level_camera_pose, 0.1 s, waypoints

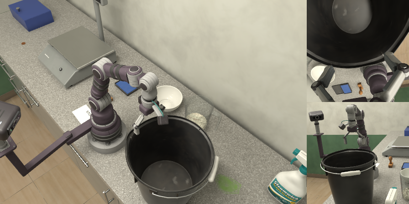R -8 677 496, 0 100 0, -74 0 -67, 92. Camera 1891, 1 75 66, 100 -1 0
R498669374500600500426500433092

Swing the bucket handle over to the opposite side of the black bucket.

R509667375508599491435499424052
